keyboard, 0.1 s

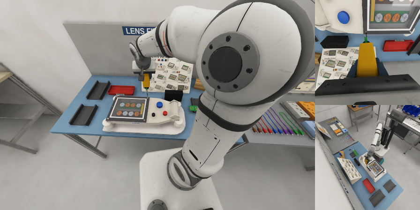R -69 378 523, -2 90 43, -100 -1 -3, 42. Base. Head -8 51. Camera 641, 0 78 63, 100 0 0

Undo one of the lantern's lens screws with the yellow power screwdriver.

> x10
